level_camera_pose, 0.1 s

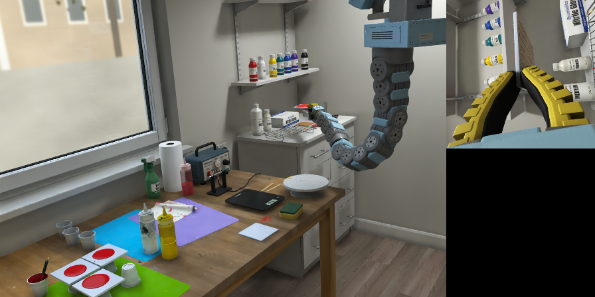R 448 429 2327, -19 -19 96, -4 98 18, 4. Base. Camera 716, -2 26 97, 100 8 0
R612607832481481596496598518004 B500500500

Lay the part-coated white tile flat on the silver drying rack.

R612607832481481596496598519000
